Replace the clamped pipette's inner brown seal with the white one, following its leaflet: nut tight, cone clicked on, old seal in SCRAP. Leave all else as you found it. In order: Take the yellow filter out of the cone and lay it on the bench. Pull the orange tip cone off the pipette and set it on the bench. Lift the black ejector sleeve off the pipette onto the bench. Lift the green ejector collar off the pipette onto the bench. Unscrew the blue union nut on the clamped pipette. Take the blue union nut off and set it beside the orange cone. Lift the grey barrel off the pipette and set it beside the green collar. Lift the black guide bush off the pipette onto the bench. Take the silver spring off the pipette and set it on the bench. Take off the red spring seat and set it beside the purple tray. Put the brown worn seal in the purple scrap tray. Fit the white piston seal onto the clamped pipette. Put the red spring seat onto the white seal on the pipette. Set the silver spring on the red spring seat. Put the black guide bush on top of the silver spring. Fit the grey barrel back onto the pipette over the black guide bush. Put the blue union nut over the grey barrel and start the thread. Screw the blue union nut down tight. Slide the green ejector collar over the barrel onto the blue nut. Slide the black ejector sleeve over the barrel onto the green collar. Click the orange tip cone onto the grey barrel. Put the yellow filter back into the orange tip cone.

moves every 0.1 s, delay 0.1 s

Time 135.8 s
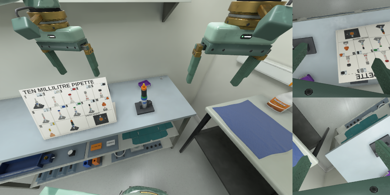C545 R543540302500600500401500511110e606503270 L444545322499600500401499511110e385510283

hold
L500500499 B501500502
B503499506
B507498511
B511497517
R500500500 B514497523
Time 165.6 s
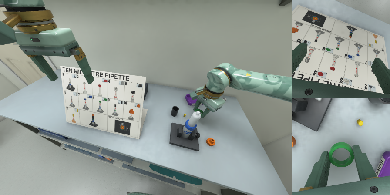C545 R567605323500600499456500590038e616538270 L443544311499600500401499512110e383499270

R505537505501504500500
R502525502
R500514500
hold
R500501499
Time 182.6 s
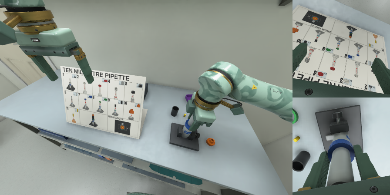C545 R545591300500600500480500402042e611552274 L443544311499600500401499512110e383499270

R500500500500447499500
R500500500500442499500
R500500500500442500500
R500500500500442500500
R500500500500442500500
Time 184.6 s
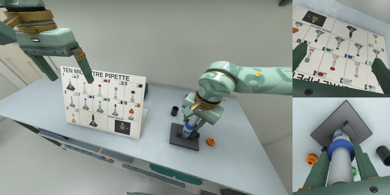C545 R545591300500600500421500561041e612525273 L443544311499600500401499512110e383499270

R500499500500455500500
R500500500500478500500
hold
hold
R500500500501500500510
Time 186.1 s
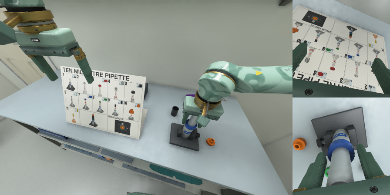C545 R545591300500600500407500538051e611524273 L443544311499600500401499512110e383499270

R500500499500558500500
R500500499501558500500
R500500499501558500500
R500500499500558500500
R500500500500558500500
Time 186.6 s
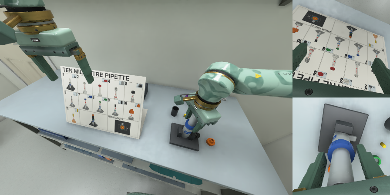C545 R545591300500600500492500600051e612530273 L443544311499600500401499512110e383499270

R500500500500558500500
R500500499500558500500
R500499499501558500500
R500499500501558500500
R500500500500558500500
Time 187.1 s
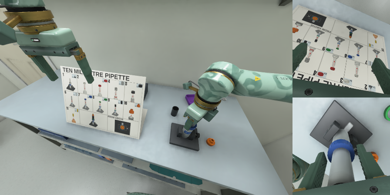C545 R545591300500600500586500551051e613536273 L443544311499600500401499512110e383499270

R500501499500558500500
R500500499500558500500
R500500499500558500500
R499500499500558500500
R499500499500558500500
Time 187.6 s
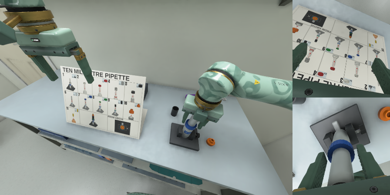C545 R545591300500600500584500446051e613543274 L443544311499600500401499512110e383499270

R500499500500558500500
R501500500500558500500
R500500499500554499460
R500500499500534499460
R500499500500511500460
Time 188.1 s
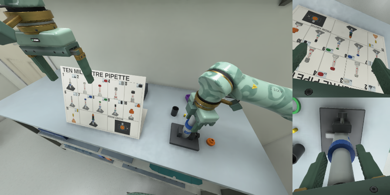C545 R545591300500600500491500400042e611551274 L443544311499600500401499512110e383499270

R500499500500501500490
R500499500500496500490
R500499500500475500490
R500499500500453500500
R500499500500443500500
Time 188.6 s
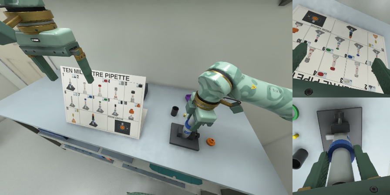C545 R545591300500600500497500400042e611550274 L443544311499600500401499512110e383499270

R500499499500442500500
R500499499500442500500
R500499499500442500500
R500499499500442500500
R500499500500442500500
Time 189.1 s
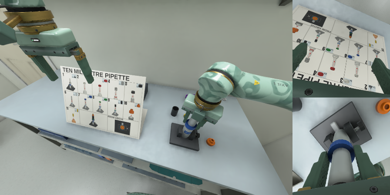C545 R545591300500600500587500451042e613542274 L443544311499600500401499512110e383499270

R500499500500442500500
R500499500500442500500
R500499500500442500500
R500499500500442500500
R500499500500442500500
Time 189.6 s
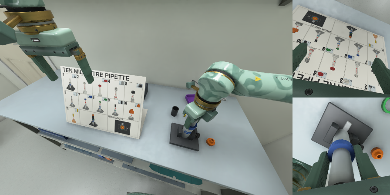C545 R545591300500600500583500556042e613535273 L443544311499600500401499512110e383499270

R500499500500442500500
R500499500500441500500
R500499500500441500500
R500498500500442500500
R500498500500442500500
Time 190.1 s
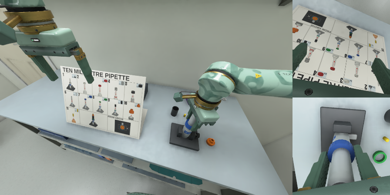C545 R545591300500600500486500599042e612529273 L443544311499600500401499512110e383499270

R500497500501442500500
R500497500501442500500
R500496500500442500500
R500495500500446500500
R500495500501466500500
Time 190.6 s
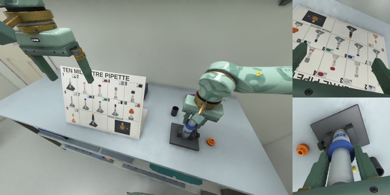C545 R545591299500600499405500531042e611524273 L443544311499600500401499512110e383499270

R500497500
hold
hold
R500490499
R500480499
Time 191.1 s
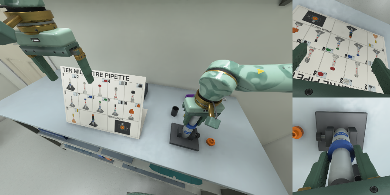C545 R545590300500600500400500502042e611522272 L443544311499600500401499512110e383499270

R500471500
R500465500
R500463500
R500465499
R500472500
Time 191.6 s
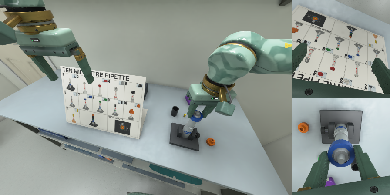C545 R545574300500600500400500502042e611514269 L443544311499600500401499512110e383499270

R500481500
R500491500
hold
R500500499
hold
